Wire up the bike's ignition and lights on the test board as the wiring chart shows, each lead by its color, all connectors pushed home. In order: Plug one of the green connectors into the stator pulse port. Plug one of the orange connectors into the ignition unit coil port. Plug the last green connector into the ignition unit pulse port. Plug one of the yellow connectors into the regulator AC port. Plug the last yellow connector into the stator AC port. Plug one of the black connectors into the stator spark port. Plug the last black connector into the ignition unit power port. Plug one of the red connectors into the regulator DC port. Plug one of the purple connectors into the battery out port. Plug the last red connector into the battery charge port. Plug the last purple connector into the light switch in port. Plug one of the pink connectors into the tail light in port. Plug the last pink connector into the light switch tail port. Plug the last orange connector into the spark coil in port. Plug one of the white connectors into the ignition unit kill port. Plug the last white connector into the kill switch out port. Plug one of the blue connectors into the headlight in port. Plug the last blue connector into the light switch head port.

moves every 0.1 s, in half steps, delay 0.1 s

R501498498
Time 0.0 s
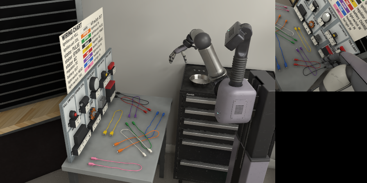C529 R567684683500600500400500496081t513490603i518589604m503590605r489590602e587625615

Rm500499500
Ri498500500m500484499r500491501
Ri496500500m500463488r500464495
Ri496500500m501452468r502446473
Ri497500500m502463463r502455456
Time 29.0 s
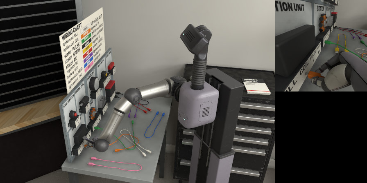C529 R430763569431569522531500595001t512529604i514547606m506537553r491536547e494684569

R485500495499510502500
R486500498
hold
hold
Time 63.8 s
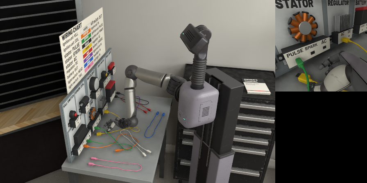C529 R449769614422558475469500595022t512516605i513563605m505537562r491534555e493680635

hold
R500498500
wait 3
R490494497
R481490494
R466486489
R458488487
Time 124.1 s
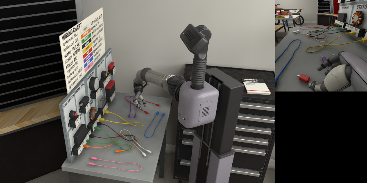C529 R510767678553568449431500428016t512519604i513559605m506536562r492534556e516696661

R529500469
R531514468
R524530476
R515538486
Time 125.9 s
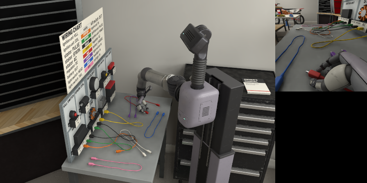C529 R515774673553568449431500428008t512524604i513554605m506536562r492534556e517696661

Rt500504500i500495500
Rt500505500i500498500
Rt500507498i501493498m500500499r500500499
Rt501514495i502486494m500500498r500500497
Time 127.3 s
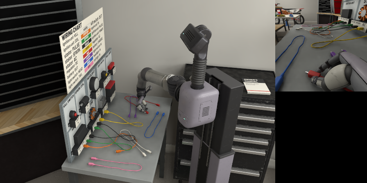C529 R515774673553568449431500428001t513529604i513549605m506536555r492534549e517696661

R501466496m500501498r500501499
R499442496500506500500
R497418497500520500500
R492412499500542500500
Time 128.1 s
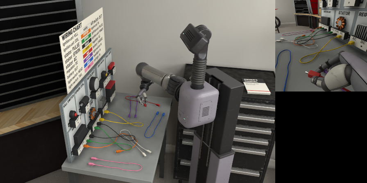C529 R511758672531568434409500458002t513529604i513549605m506537553r492536547e509685656

R442484490500600500500
R437492486500600500500e481456475
R435496485500600500500
R432498482499600502500
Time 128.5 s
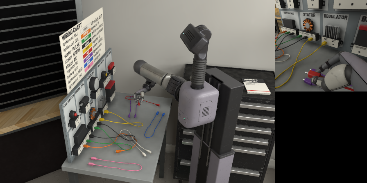C529 R501755670492568427401500511002t513529604i513549605m506537553r492536547e506679652

R431498480499600502500
R431500478500600500500
R431500478500600500500
R433500479500600500500
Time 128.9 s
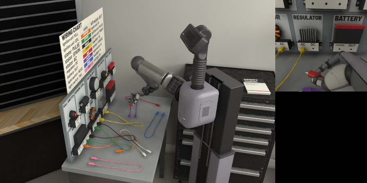C529 R488755668454568443421499562002t513529604i513549605m506537553r492536547e502670646

R433500480500600500500
R433504480500600500500
R433508485500600500500
R435512487498598499500
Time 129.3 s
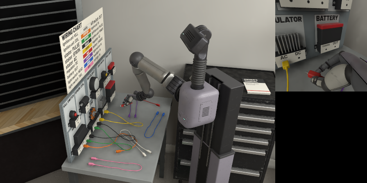C529 R476756666431568475465499594001t512529604i513549605m506537553r492536547e500660637

R435518492498592499500
R434524496498576499500e468512448
R435530500498556499500
R440528504498536499500
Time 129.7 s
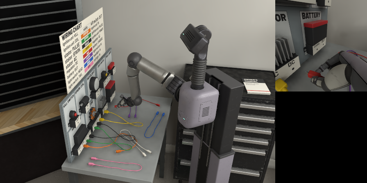C529 R465759666427568509512499599001t512529604i513549605m506537553r492536547e497658630

R452524506
R467516506
hold
hold
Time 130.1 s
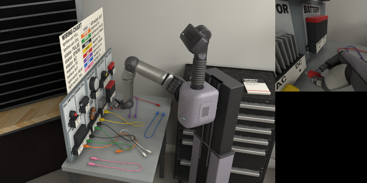C529 R458763667429568517523500597001t512529604i513549605m506537553r492536547e494663626

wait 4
R502498501
hold
R502498501
R502498501
hold
hold
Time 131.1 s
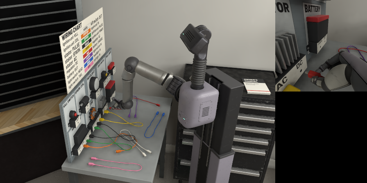C529 R457763668429568517523500597001t512529604i513549605m506537553r492536547e494663626

hold
R494498500499506496500
R487498500500508494500
R485498500499508496500
R488496498
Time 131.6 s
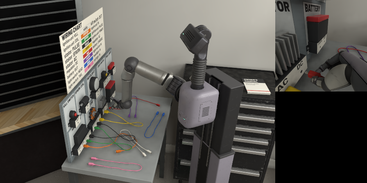C529 R456763668430569519526500597001t512529604i513549605m506537553r492536547e493663625

R490498499
R489498501
R489498501
R491498501
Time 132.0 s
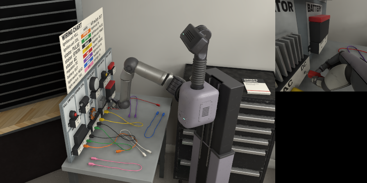C529 R454763669431570520527500596001t512529604i513549605m506537553r492536547e493663624

hold
Rt505519493
hold
hold
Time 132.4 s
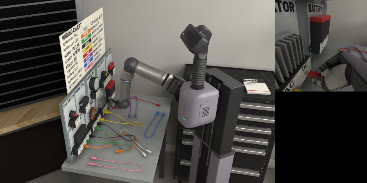C529 R454763669431570520527500596001t512529604i513549605m506537553r492536547e493663624

R495498496500502500500t506528487i506472485
R494498494500506500500t507534481i508466478
R490498493500508500500t507535480
R487498494500510500500i508465477
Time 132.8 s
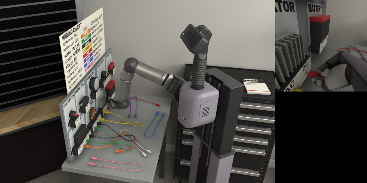C529 R453763668432570521529500596001t512530604i513548605m506537553r492536547e493663624

R483498494500510500500
R483498494500510500500
R483500494
hold
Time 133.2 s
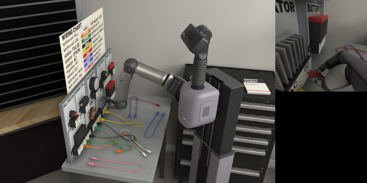C529 R452763668433570525534500594000t511531604i513549605m506537553r492536547e492664622

hold
hold
hold
R484500497500502500500
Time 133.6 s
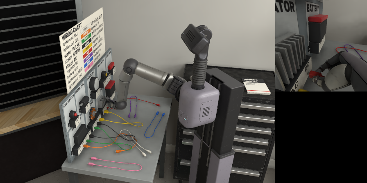C529 R452763668434570525536500593000t511531604i513549605m506537553r492536547e492664621

R480500496
R478500497499504502500
R475500498t510533481
R475500498501502503500
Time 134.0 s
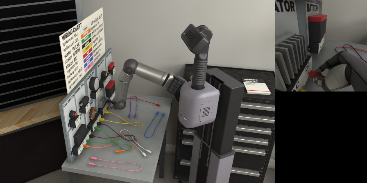C529 R452763668434570527538500593000t510531603i513549606m506537553r492536547e492664621

hold
Rt506534480
hold
hold
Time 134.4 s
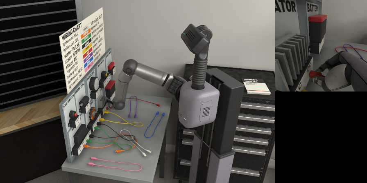C529 R451763668434570528539500592000t510532603i513550606m506537553r492536547e491665620

Rt508532481
Rt507525488i506470484
R490500497t502509497i502489496
R496500499t500499500i500501500
R499500502t500498500i500502500
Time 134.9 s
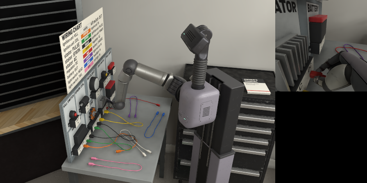C529 R451763668434570528539500592000t508532603i513552606m506537553r492536547e491665620

R506498502t501496500i500502500
R518480497t501495500i500502499
R530460491500498500500t503488501i500508499m500499504r500499504
R544438487500486500500t503490501i500506499
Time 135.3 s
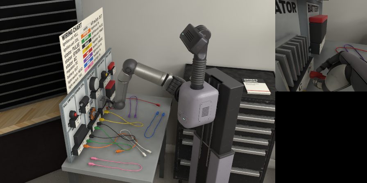C529 R451762668434570527538500592006t509528603i513555606m506537553r492536547e492664621

R554428488501470503500t503493501i500504500m500498506r500499504
R560438496503448505500m499500505r500499505
R564456504502428507500m499500505
R564484510499414508500
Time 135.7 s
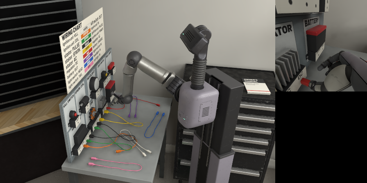C529 R459752667429569516521499598016t512519604i513560605m505536559r492534553e497653623

R565506515498406508500m500500502
R565524519496402507500m500501501r500500501
R568534524496400507500
R569538526496398507500
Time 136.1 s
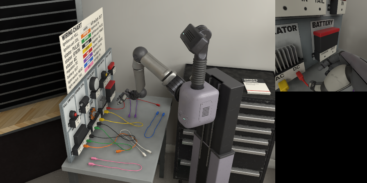C529 R468752670427566480472499596017t512519604i513560605m505536562r492534555e505653639

R569538528494398506500
R567538528492396504500
R562538524492396504500
R553536517493400502500
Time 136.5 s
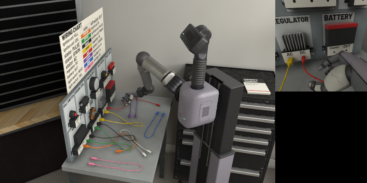C529 R479758674447562442425499567017t512519604i513560605m505537562r492534555e510666652

R541534509493408502500
R528532498494420500500
R516530490496434501500
R507528485498454499500
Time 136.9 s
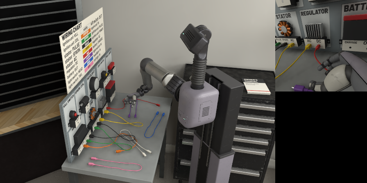C529 R486764674481558421403500523017t512519604i513560605m505537562r492534555e516680661

R501528484500474500500
R499520485500488500500
R499512489
hold
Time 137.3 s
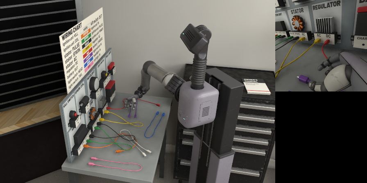C529 R487768672494557418400500507017t512519604i513560605m505537562r492534555e520686664

hold
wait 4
R499498496
hold
hold
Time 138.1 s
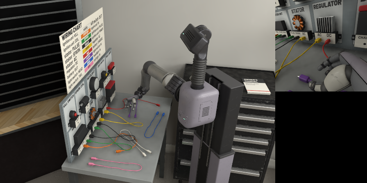C529 R487768672494557418400500507017t512519604i513560605m505537562r492534555e521686664

hold
R499510483
R499520470
R498528460
R497528457
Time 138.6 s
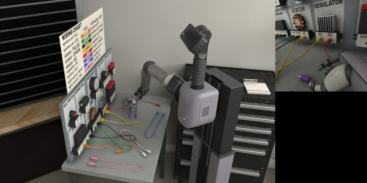C529 R487770670494557418400500507017t512519604i513560605m505537562r492534555e521686664

R497522463
R497516472
hold
hold
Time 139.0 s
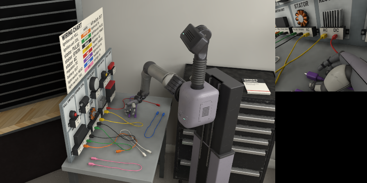C529 R486774664494557418400500507017t512519604i513560605m505537562r492534555e521687664

hold
hold
hold
Rt501504501i500495500
R501500498
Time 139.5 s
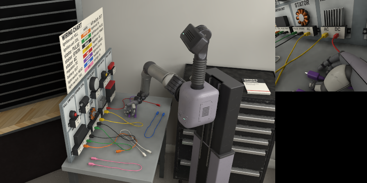C529 R486774663494557418400500507017t512519604i513560605m505537562r492534555e521687664

Ri500495500
Rt500505500i500495500
Rt500506500i500495500
Rt500506500i500495500
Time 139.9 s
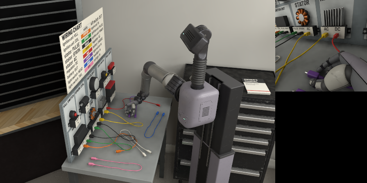C529 R486775663494557418400500507009t513524605i513554606m505537562r492534555e521687665

R501500498500502500500t500506500i501494500
Rt500506500i501494500
Rt500506498i501494498
Rt501516495i502485495m500500498r500500498
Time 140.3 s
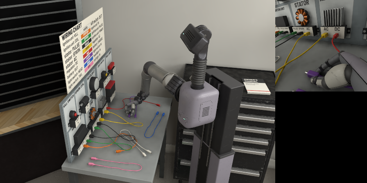C529 R486775663494557418400500508003t513528606i513550606m505537562r492534556e521687665

Rt502523491i504478491m500500497
Rt502524490i504477490r500500497
Rm500500497
Rr500500498
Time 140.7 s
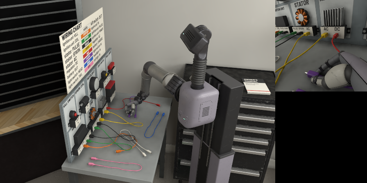C529 R486775663494557418400500508001t513529605i513549606m505537559r492534553e521687665

Rm500500497r500500498
Rt501518494i503483494r500500498
Rt501515495i502486495m500500497r500500498
Rt501517494i503484494r500500498
Rt501519493i503482493m500500498r500500498
R501488498t501513496i502488496m500500498r500501498
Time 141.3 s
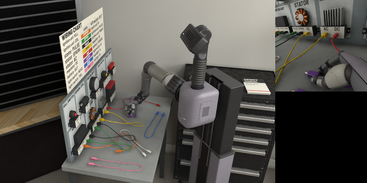C529 R486775663494557418400500508001t513529605i513549606m505537555r492534550e521687665

R501468498m500500498r500501498
R501444498500504500500m500501498r500501498
R502420501500512500500
R501412511500532500500r500501499
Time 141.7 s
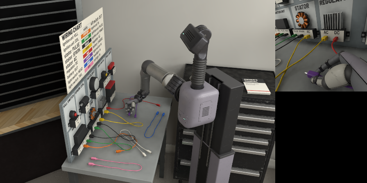C529 R486770663493557418400500509002t512529605i513549606m505538553r492535548e518684663

R502416528500554500500i502487495e467430464
R504434547499572502500t502516495i503485495e485444476
R504454566499582502500t502518494i503483494e499460489
R503474581499584502500t502520492i503481492
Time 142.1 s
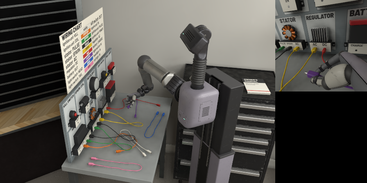C529 R486757668470557424407500537002t513529605i514550606m505538552r492536547e512673657

R502488591499586502500t502521492i503479491
R503498594499584502500t502519493i501480492
R503500595499584502500t504520492i498480491
R499502594499584502500t506523491i503477490
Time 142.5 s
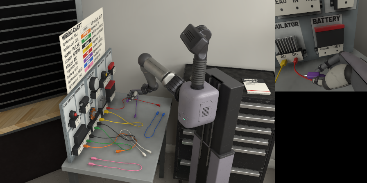C529 R485755683438557445433499574001t509530605i514549606m505538552r492536547e513670656

R498502592500586500500
R489504587500586500500
R481506578500588500500
R467512565499584502500
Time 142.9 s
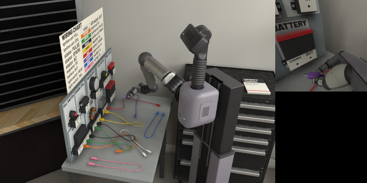C529 R483756700420556479474499596001t509530605i513549606m505538552r492536547e513668656

R454522550499578502500
R443530534497564501500
R436532523498546499500
R441530515498528499500
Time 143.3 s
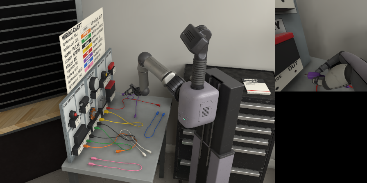C529 R476759709417555512514499599001t509530605i513549606m505538552r492536547e513668655

R451524509
R467516506t505517494i503482493
Rt504512497i502487496
hold
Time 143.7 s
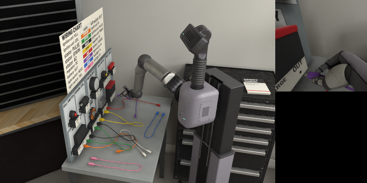C529 R468763711419555519523500597001t510530605i513549606m505538552r492536547e513672657

hold
Rt503514496
hold
hold
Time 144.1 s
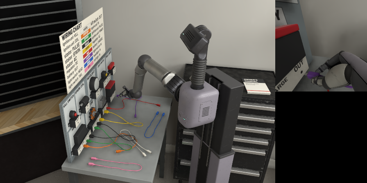C529 R468764711419556519523500597002t511529605i513549607m505538552r492536547e513673657

hold
R497494497499510496500
R493492496497520491500
R491492495497520491500
R490496497498514493500
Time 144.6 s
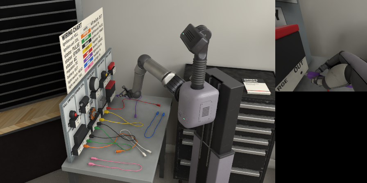C529 R467763711421557522527500596002t511529605i513549607m505538552r492536547e512672656

R490498499
R491498501
R491498501
R492498499
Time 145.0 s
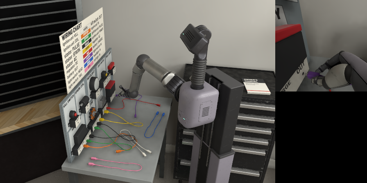C529 R466763712424560526532500595002t511529605i513549607m505538552r492536547e510671655

R492498499
R491498501
hold
R494498500i502486495
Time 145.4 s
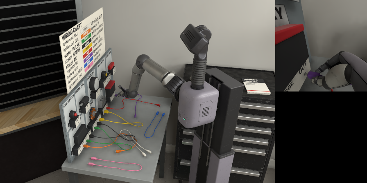C529 R464763712424560526533500595002t510529605i513550607m505538552r492536547e510671655

Rt504516495i503484494
Rt504518494i503482493
Rt505521493i504480492
Rt505523491i504479491
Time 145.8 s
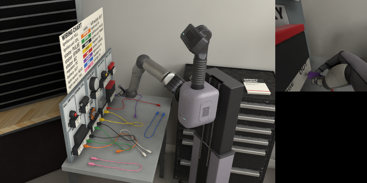C529 R464763712424560526533500595002t510529605i513549606m505538552r492536547e510672655

Rt506528488i505473487
R495498496500502500500t508538478i508464477m500500501e506502506
R494498494500504500500t509539476i509462474e503502503
R490498493500508500500t508540476i508461474
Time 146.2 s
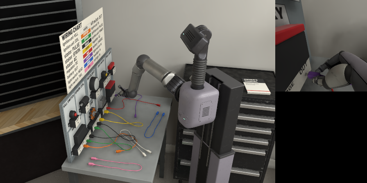C529 R464763712425560527533500594000t509531605i514549606m505538553r492536547e510672655

R486498491500510500500
R483498493500510500500
R483500494500510500500
R483500494
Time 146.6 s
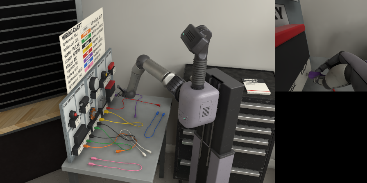C529 R463763712426560531539500592000t507533604i513550607m505538553r492536547e510672654

hold
hold
hold
hold
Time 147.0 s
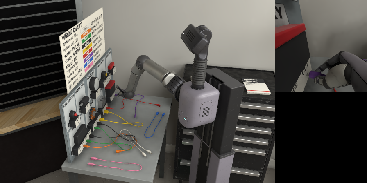C529 R463763712427560533541500591000t507534604i513551607m505538553r492536547e510672654

R483498493500502500500
R480498491500508500500
R475498492500510500500
R473500491499510502500
R475500494
